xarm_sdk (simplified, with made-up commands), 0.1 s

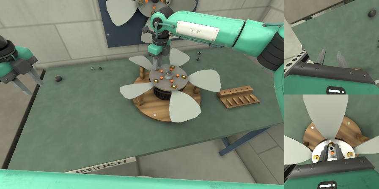R 654 -44 133, -1 0 -100, 82 -58 -1, 24. L 423 395 205, 0 0 -100, 97 -25 0, 40. Base. Head 3 50. Camera 132 6 533, 64 3 -77, 5 -100 0
right.set_servo_cartesian([654.4, -44.2, 133.3, -179.6, 0.0, 54.6])
right.set_gripper_position(186)
left.set_servo_cartesian([422.9, 394.9, 204.8, 179.9, 0.1, 75.6])
left.set_gripper_position(306)
base.move(0.0, 0.0, 0.0)
head.move(2.8, 49.9)

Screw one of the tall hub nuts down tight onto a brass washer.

right.set_servo_cartesian([654.3, -44.0, 133.1, -179.5, -0.2, 85.0])
left.set_servo_cartesian([422.9, 395.1, 204.9, 179.9, 0.1, 75.6])
base.move(-0.1, 0.2, 0.0)
head.move(2.6, 49.9)
